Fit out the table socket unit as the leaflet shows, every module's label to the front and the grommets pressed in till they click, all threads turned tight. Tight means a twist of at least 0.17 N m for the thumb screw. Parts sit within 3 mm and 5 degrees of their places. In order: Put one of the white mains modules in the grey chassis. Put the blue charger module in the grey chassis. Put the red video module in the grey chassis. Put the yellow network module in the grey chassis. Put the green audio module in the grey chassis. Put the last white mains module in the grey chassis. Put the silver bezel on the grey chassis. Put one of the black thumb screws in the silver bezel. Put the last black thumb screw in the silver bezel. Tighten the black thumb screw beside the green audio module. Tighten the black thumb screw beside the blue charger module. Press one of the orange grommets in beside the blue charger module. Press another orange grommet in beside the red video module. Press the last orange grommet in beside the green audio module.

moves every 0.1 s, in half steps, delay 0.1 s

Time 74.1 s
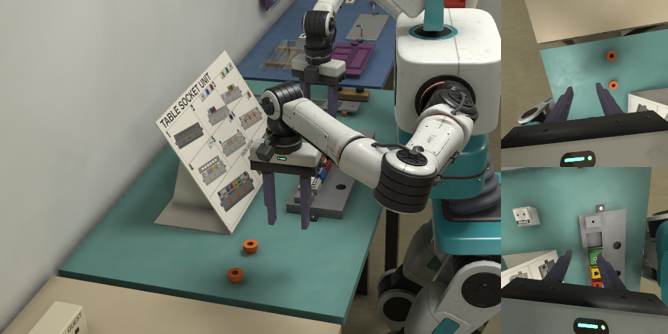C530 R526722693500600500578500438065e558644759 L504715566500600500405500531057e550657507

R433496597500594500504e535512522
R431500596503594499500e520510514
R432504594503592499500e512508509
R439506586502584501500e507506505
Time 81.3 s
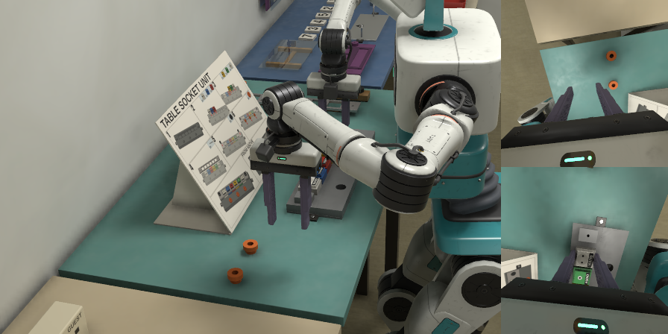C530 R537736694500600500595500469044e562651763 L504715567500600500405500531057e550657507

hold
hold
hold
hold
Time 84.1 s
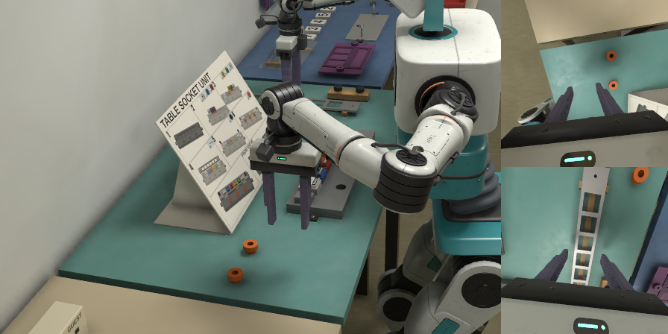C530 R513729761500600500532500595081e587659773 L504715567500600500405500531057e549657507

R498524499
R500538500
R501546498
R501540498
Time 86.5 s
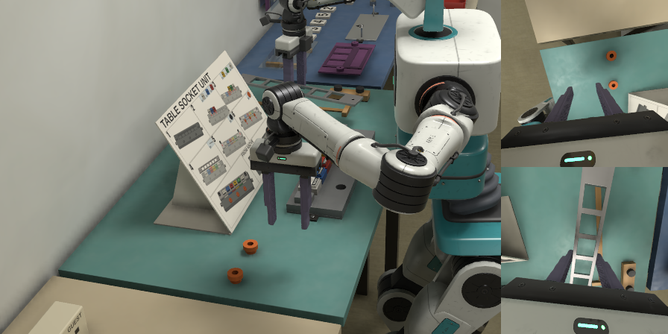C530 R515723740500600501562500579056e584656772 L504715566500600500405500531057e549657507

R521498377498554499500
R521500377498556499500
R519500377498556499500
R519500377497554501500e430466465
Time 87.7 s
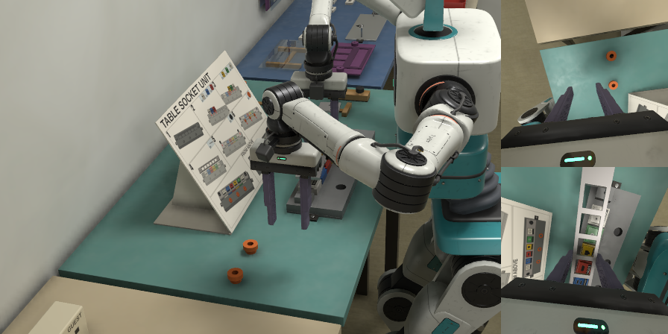C530 R527724669500600501597500475056e542639741 L504715566500600500405500531057e549657507

R503520475497510501500
R501520492
R500516500
R498510499
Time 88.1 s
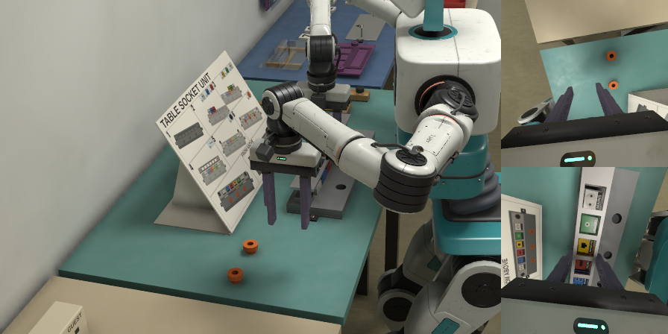C530 R528729664500600500595500469056e537640735 L504715567500600500405500531057e549657507

R498506499
hold
R500500500
hold
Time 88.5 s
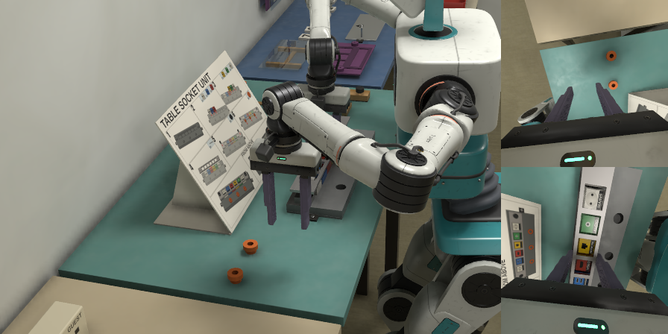C530 R527730664500600500595500469056e537641735 L504715567500600500405500531057e550657507

hold
R500502500
R503504499
R503506499
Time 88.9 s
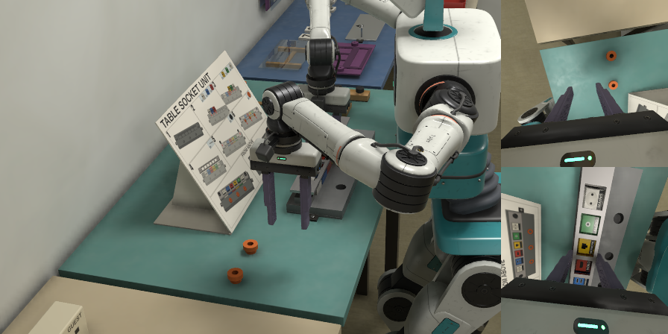C530 R527731664500600500595500469056e537641735 L504715567500600500405500531057e550657507

R500508500
R500508500
R500508500
R500508500
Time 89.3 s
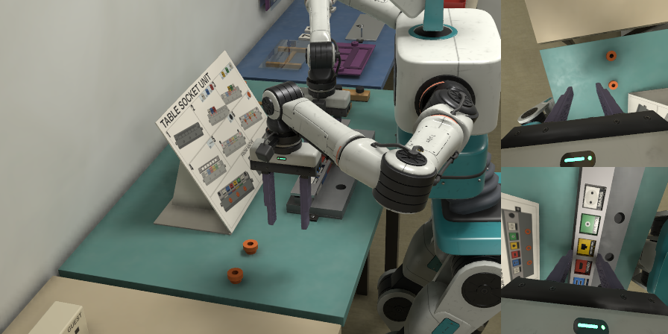C530 R528732664500600500595500469056e536642735 L504715567500600500405500531057e550657507

R500508500
R500506500500500500514
Re501494498
hold
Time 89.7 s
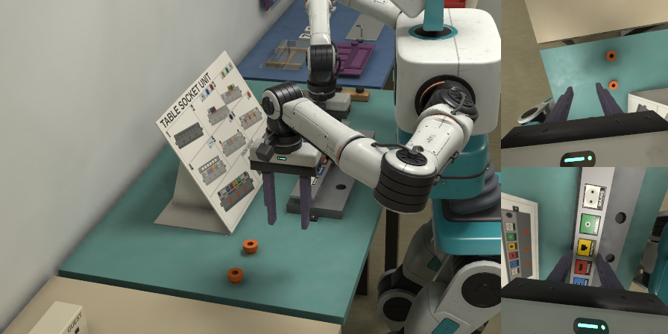C530 R528734664500600501595501469056e536643735 L504714567500600500405500531057e550657507

hold
hold
hold
hold
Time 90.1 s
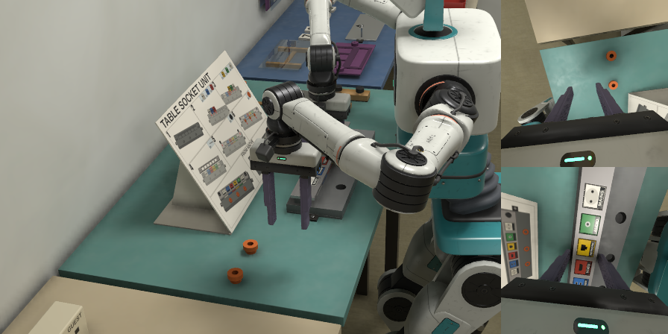C530 R528734664500600500595500469070e536642734 L504715567500600500405500531057e550657507

hold
R500486500
R500470500
R500450500
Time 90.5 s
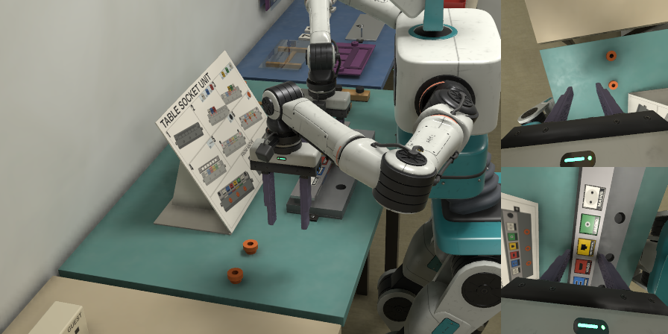C530 R528731664500600500595500469070e537640735 L504715567500600500405500531057e549657507

R500440500
R500450500
R500468500
R500486500
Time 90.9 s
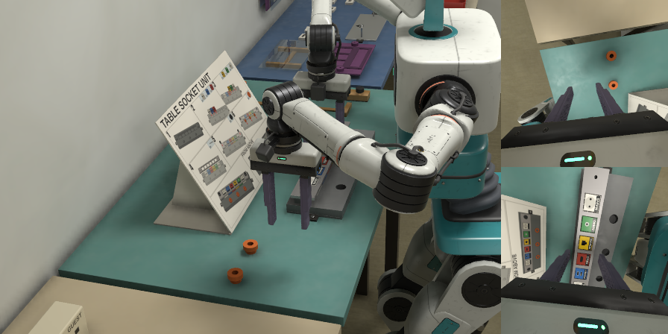C530 R528721664500600500595500469070e539636736 L504715567500600500405500531057e550657507

R500496500
hold
hold
B496500500
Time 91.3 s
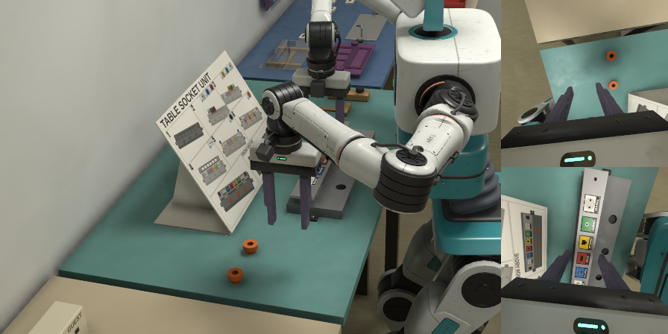C530 R528720664500600500595500469070e540636736 L504715567500600500405500531057e550657507

B487500501
B478500503
B479500503
hold
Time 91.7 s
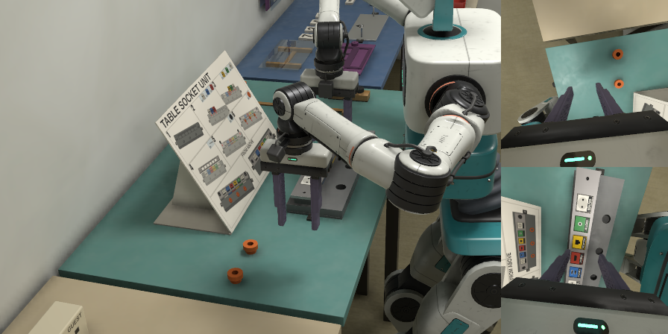C530 R534720663500600500595500470070e544636735 L511714565500600500405500530057e555657506

hold
hold
hold
hold
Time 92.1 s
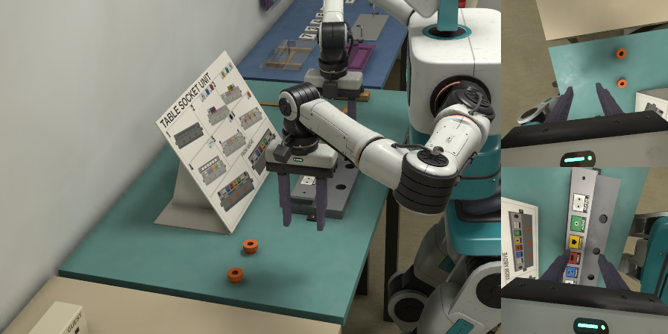C530 R535720662500600500595500470070e546636735 L512715565500600500405500530057e558657506

hold
hold
hold
hold
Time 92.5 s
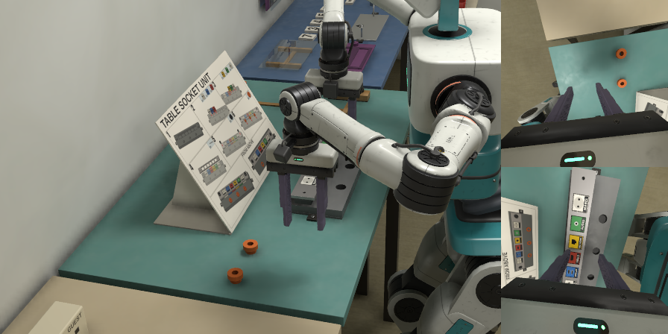C530 R535720662500600500595500470070e546636735 L512715565500600500405500530057e558657506

B496500507
B488500521
B481499532
R503498497 B481499532
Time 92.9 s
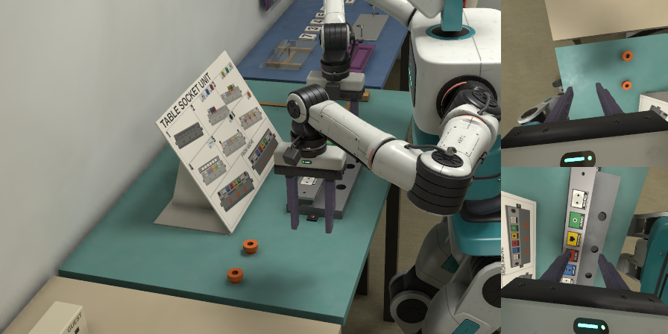C530 R537720659500600500596500474070e546636733 L518715561500600500404500527057e563657504

B489500518
hold
hold
R499500502
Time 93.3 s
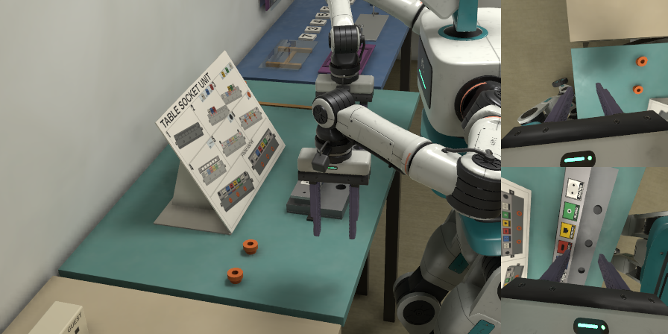C530 R540720655500600500598500478070e545636728 L526715556500600500402500522057e577657501

hold
hold
hold
R501500515500498500500
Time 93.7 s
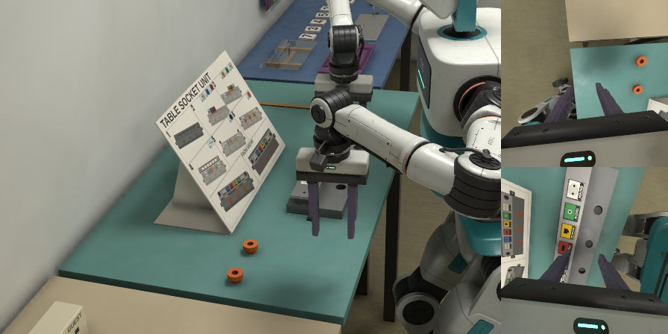C530 R540720655500600500598500478070e545636728 L525715556500600500402500522057e576657501

R502500533500496500497
R503500561500492500500
R504502585500488500500
R505502605500484500497
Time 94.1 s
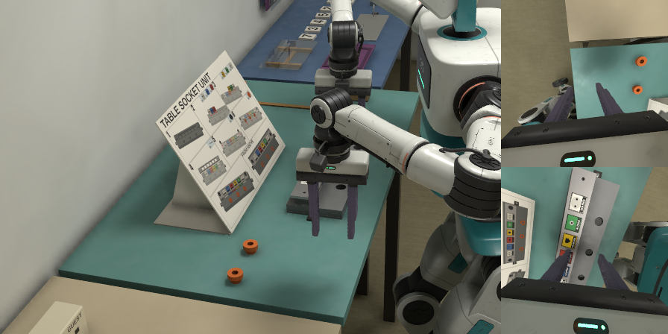C530 R540720665500600500598500483067e549637736 L525715556500600500402500522057e576657501

R507502616500482500496e587532597
R507502622503484499500e599534593
R507500622503484499500e607544584
R505500622503482499500e612554572
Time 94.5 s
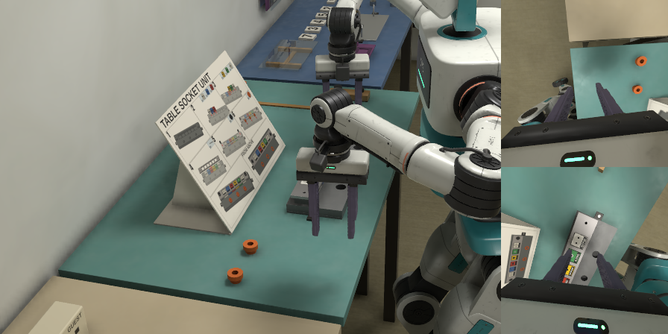C530 R542720690500600499600500495063e568645757 L525714556500600500402500522057e576657501

R507502622503482499496e612556555
R504502624503482499500e608556541
R504500624502482501500e601554526
R504500624504482501500
